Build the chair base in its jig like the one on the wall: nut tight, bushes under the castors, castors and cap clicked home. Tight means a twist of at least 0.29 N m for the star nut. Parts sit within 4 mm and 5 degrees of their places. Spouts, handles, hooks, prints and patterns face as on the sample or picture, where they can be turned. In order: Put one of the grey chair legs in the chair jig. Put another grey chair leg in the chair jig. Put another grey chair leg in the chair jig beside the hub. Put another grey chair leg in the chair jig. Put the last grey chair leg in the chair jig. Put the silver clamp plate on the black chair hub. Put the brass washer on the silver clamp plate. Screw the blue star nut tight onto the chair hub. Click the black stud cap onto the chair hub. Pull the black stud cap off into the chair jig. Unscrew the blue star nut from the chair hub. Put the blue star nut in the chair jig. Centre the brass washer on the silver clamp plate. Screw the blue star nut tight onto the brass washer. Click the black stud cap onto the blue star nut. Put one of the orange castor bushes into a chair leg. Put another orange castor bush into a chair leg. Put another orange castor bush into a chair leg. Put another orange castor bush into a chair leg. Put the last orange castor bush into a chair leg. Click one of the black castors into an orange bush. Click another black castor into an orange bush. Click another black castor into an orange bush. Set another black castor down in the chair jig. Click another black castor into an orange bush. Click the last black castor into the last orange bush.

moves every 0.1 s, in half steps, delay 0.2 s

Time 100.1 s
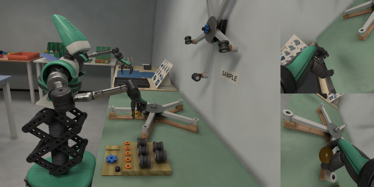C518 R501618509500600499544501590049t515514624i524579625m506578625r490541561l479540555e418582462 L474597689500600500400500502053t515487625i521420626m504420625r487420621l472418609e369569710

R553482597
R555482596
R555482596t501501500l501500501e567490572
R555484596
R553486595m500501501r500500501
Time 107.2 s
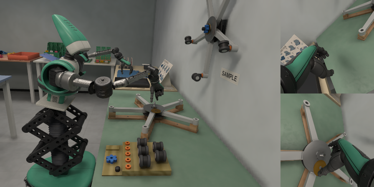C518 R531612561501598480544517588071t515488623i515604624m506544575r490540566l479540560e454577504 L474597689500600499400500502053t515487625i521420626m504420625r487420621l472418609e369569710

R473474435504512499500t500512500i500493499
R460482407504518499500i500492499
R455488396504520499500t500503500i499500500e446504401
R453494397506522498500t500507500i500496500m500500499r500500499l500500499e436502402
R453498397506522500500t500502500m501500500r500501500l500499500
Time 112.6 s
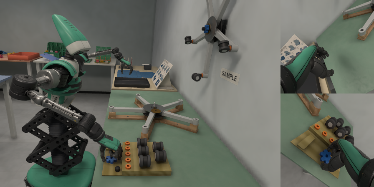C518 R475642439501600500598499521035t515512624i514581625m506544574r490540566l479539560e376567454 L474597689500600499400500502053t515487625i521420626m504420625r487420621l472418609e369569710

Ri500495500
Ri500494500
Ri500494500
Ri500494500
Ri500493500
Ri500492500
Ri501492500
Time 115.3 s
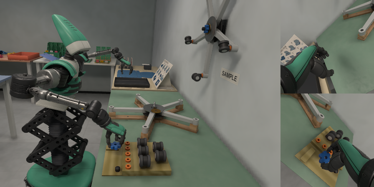C518 R479630450501600499596500527026t515514624i516565626m506545563r490541557l479541552e377566454 L473597689500600499400500502053t515487625i521420626m504420625r487420621l472418609e369569710

R547478605500478500500
R547480605500476500500
R547478605502476499500
R547478603502478499500
R547478603500478500500
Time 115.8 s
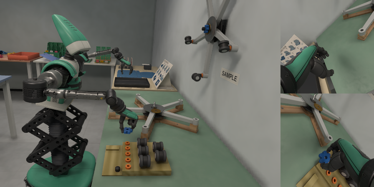C518 R493624479500600499588500547026t515514624i516565626m506545563r490542556l478542551e390570453 L474597689500600499400500502053t515487625i521420626m504420625r487420621l472418609e369569710

R547478603500478500500e581518522
R547478605500478500500e581516528
R547478605499478498500
R546482605500478500500
R545478604502478499500
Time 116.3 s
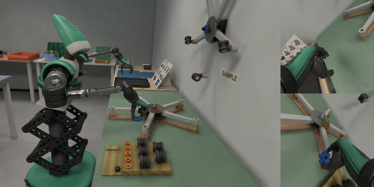C518 R504619502500600500578500562026t515514624i516565626m506545563r490542556l478542551e411576458 L474597689500600500400500502053t515487625i521420626m504420625r487420621l472418609e369569710

R547478603501478498500
R547480603499478498500e581500564
R547478605500478500500e580494573
R547478605500478500500
R545480604499478498500
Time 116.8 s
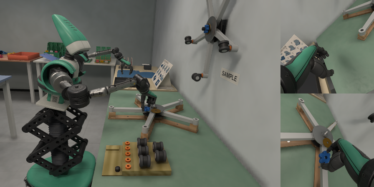C518 R517614529500600500564500576026t515514624i516565626m506545563r490542556l478542551e433579472 L474597689500600500400500502053t515487625i521420626m504420625r487420621l472418609e369569710

R543486596499480498500
R537492585501482498500
R527502565502488499500t502517498r500501500
R518508539499492498500
R509508516
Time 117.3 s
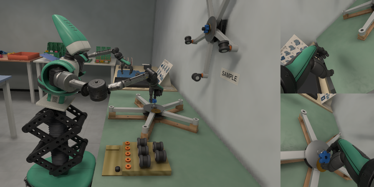C518 R529610556500600500547500588026t515514624i516565626m506545563r490542556l478542551e450578494 L474597689500600500400500502053t515487625i521420626m504420625r487420621l472418609e369569710

hold
R500502500
hold
hold
hold
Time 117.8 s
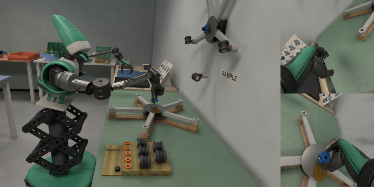C518 R532611562500600500544500590026t516514625i516565626m506545563r490543556l478542551e453578499 L474597689500600499400500502053t515487625i521420626m504420625r487420621l472418609e369569710

hold
R502500506501500502500
R503502512
R503506510
R501508504
R500510500
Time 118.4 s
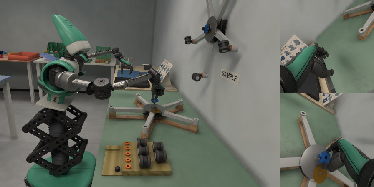C518 R533612563499600500544500590026t516514625i516565626m506545563r490543556l478542551e453578501 L474597689500600499400500502053t515487625i521420626m504420625r487420621l472418609e369569710

R498508499
R498506499
hold
R500500500
hold
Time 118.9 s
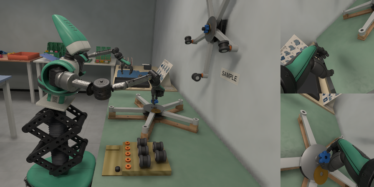C518 R533614563500600500544500590026t516514625i516565626m506545563r490543556l478542551e453579501 L474597689500600499400500502053t515487625i521420626m504420625r487420621l472418609e369569710

R500500500
R500508500
R498518501e499502496
R498522501
R500518500500504500500
R500510500500520500500i501485496
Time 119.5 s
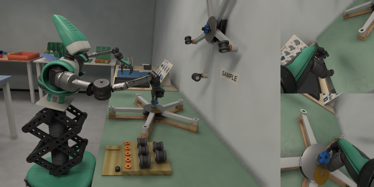C518 R533616563499600500544500590026t516514625i516565626m506545563r490543556l478542551e453580501 L474597689500600499400500502053t515487625i521420626m504420625r487420621l472418609e369569710

R501502498500540500500
R501502498500562500500
R503502497500578500500
R503502495500586500500
R503502495500580500500e499480496
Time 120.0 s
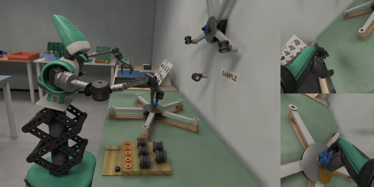C518 R533618563499600500565500576025t515515625i515565626m506545563r490543556l478542551e451580496 L474597689500600499400500502053t515487625i521420626m504420625r487420621l472418609e369569710

R501500498500552500500
R500500500500522500500
hold
hold
R493502498t501512498i502488497
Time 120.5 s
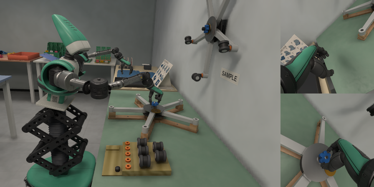C518 R533618563500600501595500532025t515515625i515565626m506545563r490543556l478542551e450576495 L473597689500600499400500502053t515487625i521420626m504420625r487420621l472418609e369569710

R486502496t500504499i500496499
R481502493t500499500i500499500
R481502491t500496500i500499499
R480502483t501495500i501497499
R483504476501498502500t500496500i501495499
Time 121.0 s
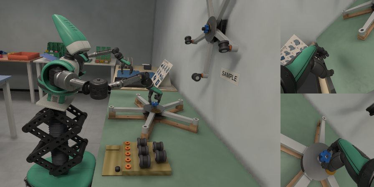C518 R532618562500600501595499532026t515517624i514571627m506545563r490543556l478542551e450576493 L474597689500600499400500502053t515487625i521420626m504420625r487420621l472418609e369569710

R484504465501496502500t500494500i501495499m500499502r500499501l500499501
R481504462t500491500i502502498m500499505r500500503l501497503
R473502466499496502500t500494500m500498507r500499504l500499504
R466500477498494501500t500498500m500499507r500497504l500499503
R463500488500492500500t500502500i502493500m500500506r500498505l500500505
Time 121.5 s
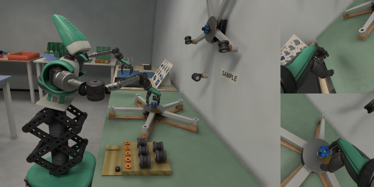C518 R529618558500600502594499534040t515510624i513584626m506544564r490542557l478541551e446577487 L474598689500600499400500502053t515487625i521420626m504420625r487420621l472418609e369569710

R461500503t500504500i502490501r500499505
R462500519501492502500t500504500i503488501l501500504
R468498532i505489501m500500501r500500502
R481500541501490502500e510494512
R495502541r500500501
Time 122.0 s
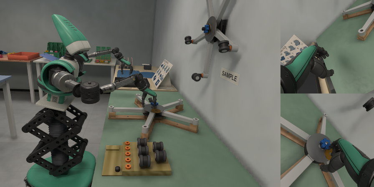C518 R522618552501600501593499536042t515508624i512586624m506543573r490540564l478539558e442578481 L474597689500600500400500502053t515487625i521420626m504420625r487420621l472418609e369569710

R510502535500492500500i502504501
R519502530498492501500i501507501
R529502521i500509501
R536500510500494500500i499510500
R540502493i498511500
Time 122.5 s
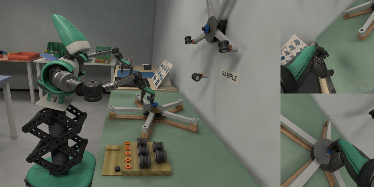C518 R520618562500600501590499543034t515510624i518575625m506543574r490540566l479539559e445577485 L473597689500600499400500502053t515487625i521420626m504420625r487420621l472418609e369569710

R537502479500496500500i497509500
R528500469500496500500i497505500
R520500463500496500500
R507500458500496500500i497499499
R495500460500496500500i497497499
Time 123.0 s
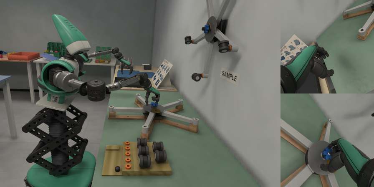C518 R528619561500600501588500547041t515510624i517588626m506543574r490540566l479539559e448578489 L474597689500600499400500502053t515487625i521420626m504420625r487420621l472418609e369569710

R482498466500496500500i498494500
R472498475500494500500i499492500
R465498487500494500500i501490501
R461500501500494500500i503489501e483494478
R461500518500492500500i503487501
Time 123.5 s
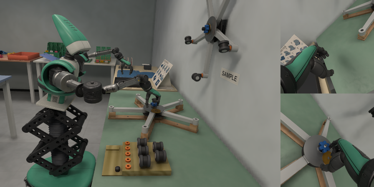C518 R526619552500600501586500550042t515510624i512591624m506543574r490540566l479539559e443578483 L474597689500600499400500502053t515487625i521420626m504420625r487420621l472418609e369569710

R466500533i503490500
R480500539501492502500i503497500
R495502539501492502500
R511502536500492500500i502505501
R521502529500494500500i501508501
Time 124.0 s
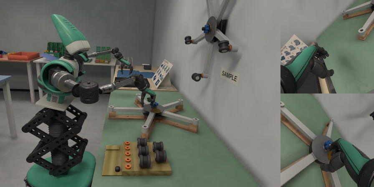C518 R519618556500600501584499554034t515510624i515575625m506543574r490540566l479539559e441578481 L473597689500600499400500502053t515487625i521420626m504420625r487420621l472418609e369569710

R531502520498494501500i500510501
R538502510498494501500i499512500
R541502492500496500500i498513500
R539502478500496500500i498510500
R528500469500496500500i498506500
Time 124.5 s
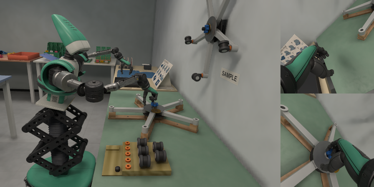C518 R523619563500600501581500559035t515510624i518576626m506543574r490540566l479539559e446578488 L473597689500600499400500502053t515487625i521420626m504420625r487420621l472418609e369569710

R518498463500496500500i497501499
R505498461499496498500i497498499
R495500462499496498500i497495500
R482500468500496500500i498493500
R471498473500496500500i500490501
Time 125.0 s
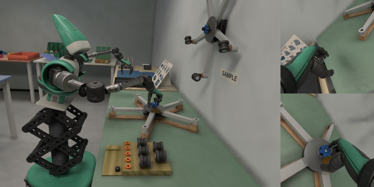C518 R530619557499600501578500562042t515510624i516591625m506543574r490540566l479539559e447579488 L474597689500600499400500502053t515487625i521420626m504420625r487420621l472418609e369569710

R463498488500494500500i502488501e478494469
R459500502i503486501
R460500520501492502500i504486501
R468500532501490502500
R482500539
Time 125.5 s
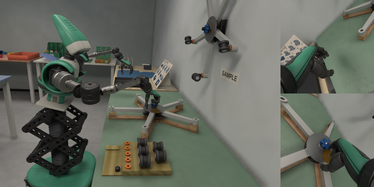C518 R525619550501600501577499564040t515510624i512588625m506543574r490540566l479539559e442578481 L474597689500600499400500502053t515487625i521420626m504420625r487420621l472418609e370569710

R495500539501492502500i502502500
R508500535500492500500i501506500
R521500529500494500500i500509500
R531500522500494500500i499512501
R538502510i498514501
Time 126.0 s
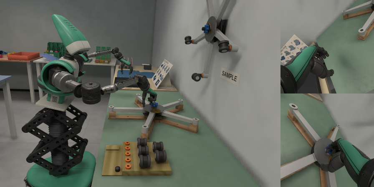C518 R520619558500600501573499569033t515510624i517572625m506543574r490540566l479539559e443579483 L473597689500600499400500502053t515487625i521420626m504420625r487420621l472418609e369569710

R544502493499496498500i498513500
R540502480500496500500i497508499
R531500470500496500500i497504499
R519498465500496500500i497500500
R503498462499496498500i498498500
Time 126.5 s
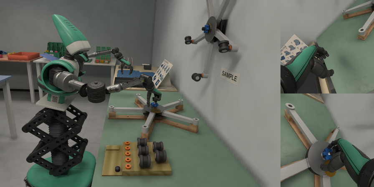C518 R529619560499600501569500573040t515510624i517588625m506543574r490540566l479539559e448580490 L474597689500600499400500502053t515487625i521420626m504420625r487420621l472418609e369569710

R493500462499496498500i499495500
R480500468500496500500i499493500
R470500477500496500500i501490501e481496470
R464500490500494500500i502488501e481494470
R459500504501492502500i503486501
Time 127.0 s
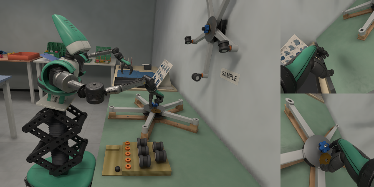C518 R530619551500600501566499575043t515510624i512593624m506543574r490540566l479539559e446580487 L474597689500600499400500502053t515487625i521420626m504420625r487420621l472418609e369569710

R458500521501490502500i504488501
R468500532
R482500537498492501500
R495502539i501504500
R509502537501494502500i501507500
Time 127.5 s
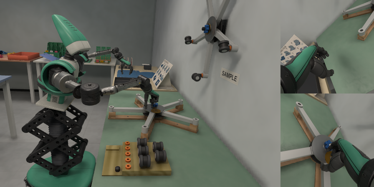C518 R522619552500600501563499577034t515510624i515575625m506543574r490540566l479539559e442580481 L473597689500600499400500502053t515487625i521420626m504420625r487420621l472418609e369569710

R520502534501494502500i500510500
R532502524500494500500i499514501
R539502512500494500500i498515500
R544504493i497514500
R538504487500498500500i498507499
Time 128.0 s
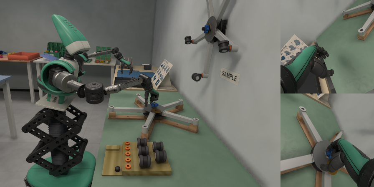C518 R524619560499600501558500581034t515510624i518575625m506543574r490540566l479539559e447580488 L473597689500600499400500502053t515487625i521420626m504420625r487420621l472418609e369569710

R527502500499498498500i497504500
R518504518i497499500
R506502521i497495500
Ri499494500
R499498502i500495500
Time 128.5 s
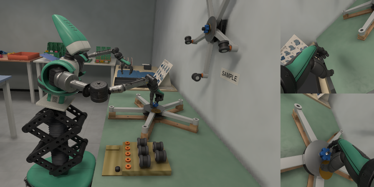C518 R532620561499600501556500583042t515510624i515590625m506543574r490540566l479539559e450581495 L474597689500600499400500502053t515487625i521420626m504420625r487420621l472418609e369569710

hold
hold
hold
Rt500504500i501494500
R500500500500498500500
R500500500500496500500t500504500i500495500
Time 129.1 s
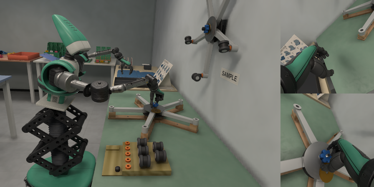C518 R532620562500600501556499583038t515510624i515584625m506543574r490540566l479539559e451581496 L474597689500600499400500502053t515487625i521420626m504420625r487420621l472418609e369569710

R500498500500496500500t500504500i499500500
Ri500501500
Rt500506500i501492500m500500499r500500499l500500499
Rt501515498i502483498m500500497r500500497l500500497
R500500500500504500500t501522496i502476496
R498500501500522500500m500500497r500500497l501500497
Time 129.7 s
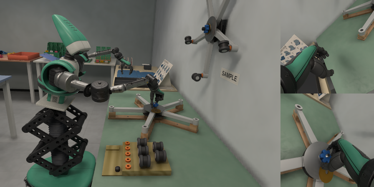C518 R532620562500600501554500584032t515515624i515580625m506543574r490540566l479539559e451581496 L474597689500600499400500502053t515487625i521420626m504420625r487420621l472418609e369569710

R498500499500542500500t502524495i502476495m500500497r500500497l501501498e491486478
R499500498500564500500t504525495m500500497r500500497l501501498
R501500498500578500500t507524495m500500497r500500497l500500498
R501500498500584500500
R499500498500582500500t507524495m500500497r500501497l500500498
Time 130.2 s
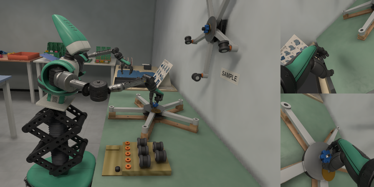C518 R532620562500600501569499572030t511516624i516578626m506543569r490540561l479540555e450579493 L474597689500600499400500502053t515487625i521420626m504420625r487420621l472418609e369569710

R498498501500576500500
R498498501501570502500t502523495m500500497l500501498e515486529
R498498501501560502500m500501498r499501499
R498498501498552501500
R498498501498544501500
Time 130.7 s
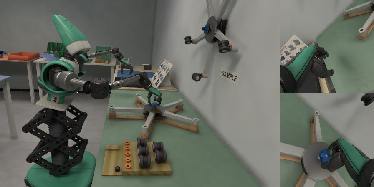C518 R532620562500600502600500506029t517517624i515578625m506543565r491541557l479540552e451575496 L474597689500600499400500502053t515487625i521420626m504420625r487420621l472418609e369569710

R498498501500534500500t500523495m500501499r500501499l500501499
R498498501500520500500
hold
hold
R500498500501524502500
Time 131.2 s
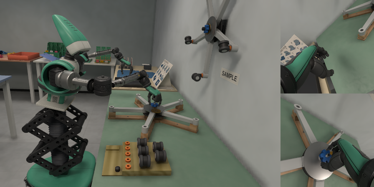C518 R532620562501600501596500472030t516516624i515578625m506545563r490542556l478542551e454575502 L474597689500600499400500502053t515487625i521420626m504420625r487420621l472418609e369569710

R500500500501542502500
R498500501500536500500
hold
hold
hold
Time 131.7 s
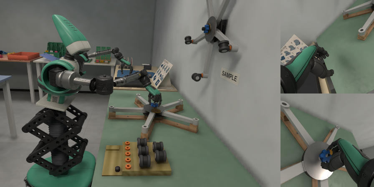C518 R532620562500600502588500453030t516516624i515578625m506545563r490542556l478542551e455575507 L474597689500600499400500502053t515487625i521420626m504420625r487420621l472418609e369569710

R494498502t500512498i501487498
R490498503t499500500i500499500e499492498
R487500506t500499500i500501500
R485500505500498500500t500497500
R481500499501490502500t500496500i500498500
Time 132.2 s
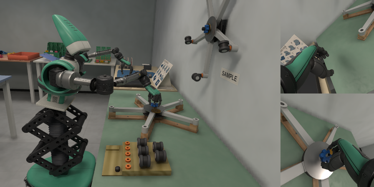C518 R531620563500600501588500452031t516517624i515581625m506545563r490542556l478542551e455574507 L474597689500600499400500502053t515487625i521420626m504420625r487420621l472418609e369569710

R477500492501482502500t500496500i500497500
R475500486501476502500t500495500i500496500m500499504r500500503l500499503
R477498486500474500500i501494500m500498507r500499504
R478498488500474500500i501491500m500498507r500497504l501498506
R478498490500474500500t499500500i501489500m500500506r500499505l500499503
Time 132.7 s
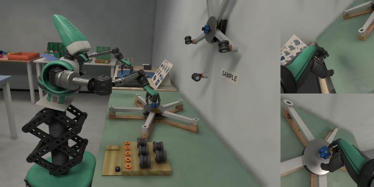C518 R528620561500600501592500461041t516512624i514591625m506545563r490542557l478542551e454574502 L474597689500600499400500502053t515487625i521420626m504420625r487420621l472418609e369569710

R479498494502474501500i501488500m500500505r500500504l500500503
R478498496502474501500i502488501r500501503l500500502
R479498500500474500500i502488501m500500502r500500502
R480498502500472500500i503489500r500500502l501500501
R483498505502472499500i503492500l501500501e487496477
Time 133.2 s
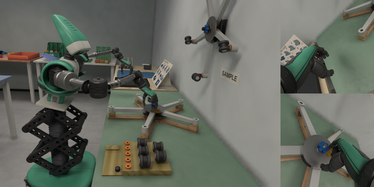C518 R523620558500600501598500481040t515510624i513587625m506543573r490541564l478540557e449575492 L474597689500600499400500502053t515487625i521420626m504420625r487420621l472418609e369569710

R483498507502472499500
R486498510500472500500i503497500l500499501
R488498508501472502500i502501500
R490498509501472502500i502503501
R495498510502474499500i501505501
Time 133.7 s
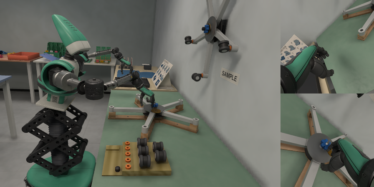C518 R519620557501600501600499503034t515511624i515576625m506543574r490541565l479540559e446575486 L473597689500600499400500502053t515487625i521420626m504420625r487420621l472418609e369569710

R497498511502474499500i501506501
R499498511500474500500i501508500
R503500510500474500500i501509500
R507500510500474500500i500510500
R509500510500474500500i499510500
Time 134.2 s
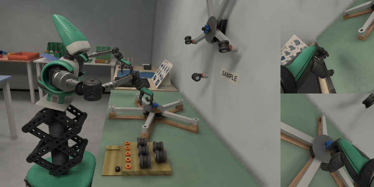C518 R517619560500600501597500525035t515511624i516577626m506543574r490541566l478539559e444575484 L473597689500600499400500502053t515487625i521420626m504420625r487420621l472418609e369569710

R511500509500474500500i499511499
R516500506502476499500i499510499
R520500503502476499500i498510499e504496505
R521498500499476498500i498509499
R523498500499476498500i497509499
